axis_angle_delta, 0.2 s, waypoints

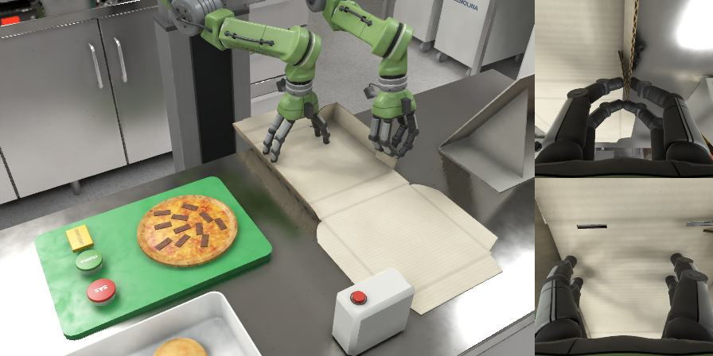R 495 -39 15, 1 0 -100, 1 100 0, 126, tips 19 -74 147, 18 74 147, -18 74 147, -18 -74 146. L 668 112 50, 24 0 -97, 0 100 0, 4, tips 18 12 145, 18 -7 143, -18 -7 143, -18 5 142. Base. Camera 1381 -633 780, -67 39 -63, 50 87 0

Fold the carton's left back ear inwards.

right position: -0.1 0.0 -0.6; rotation: 0.40 0.50 0.76 0.4; gripper: 11.7; thumb: -0.1 0.3 0.2; index: 0.0 0.0 0.0; middle: 0.0 -0.2 0.1; ring: 0.0 0.5 0.2
left position: 1.0 -0.2 2.5; rotation: -0.81 -0.58 -0.11 0.2; gripper: 1.5; thumb: 0.0 0.6 0.0; index: 0.0 -0.7 0.0; middle: 0.0 -0.7 0.0; ring: 0.0 0.8 0.0
base: 0.0 0.0 0.0
